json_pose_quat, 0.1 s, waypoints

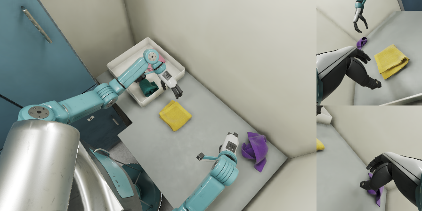R 559 -196 943, 20 6 -98, 94 25 21, 45, tips 15 17 125, 21 76 125, 4 77 125. L 570 172 913, 2 -14 -99, -17 98 -14, 75, tips 15 -2 125, 21 -92 125, 4 -92 125. Base. Camera 258 -181 1744, 23 37 -90, 76 -64 -7
{"right": {"position": [0.559, -0.196, 0.943], "rotation": [0.064, 0.605, 0.789, 0.085], "gripper": 0.045, "thumb": [0.015, 0.017, 0.125], "index": [0.021, 0.076, 0.125], "middle": [0.004, 0.077, 0.125]}, "left": {"position": [0.570, 0.172, 0.913], "rotation": [0.007, -0.087, 0.994, -0.069], "gripper": 0.075, "thumb": [0.015, -0.002, 0.125], "index": [0.021, -0.092, 0.125], "middle": [0.004, -0.092, 0.125]}, "base": [0.000, 0.000, 0.000]}

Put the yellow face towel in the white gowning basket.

{"right": {"position": [0.560, -0.196, 0.943]}, "left": {"position": [0.550, 0.155, 0.892], "rotation": [0.009, -0.113, 0.991, -0.068]}, "base": [0.001, 0.000, 0.000]}
